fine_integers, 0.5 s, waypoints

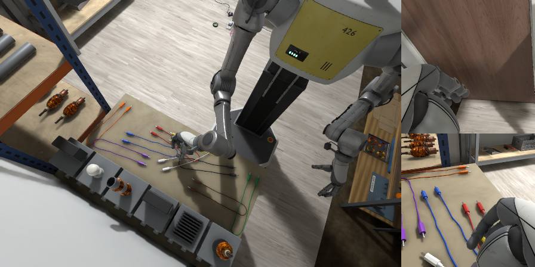R 542 -288 864, 50 -21 -84, -56 -82 -13, 17, tips 16 27 122, 18 72 124, 6 47 81, -11 44 72. L 332 327 848, 12 -17 -98, -82 -58 0, 104, tips 9 10 133, 25 -112 135, 7 -113 135, -11 -113 131. Base. Camera 763 -117 1720, -38 -12 -92, -48 88 8
54204,-28798,86411,28258,-9274,8696,1652,1580,2697,12215,1796,7211,12379,649,4727,8054,-1061,4351,7152,33236,32720,84789,26897,-13969,2843,10370,877,993,13309,2489,-11244,13485,650,-11260,13530,-1137,-11327,13128,0,0,0

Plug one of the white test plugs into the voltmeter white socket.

54601,-29000,84680,28171,-9475,8689,1335,1648,2897,12210,1820,7077,12367,613,4779,8012,-1099,4308,7165,33214,32657,84815,26891,-13966,2846,10370,877,991,13309,2491,-11246,13485,651,-11256,13531,-1138,-11329,13127,-1,-15,0
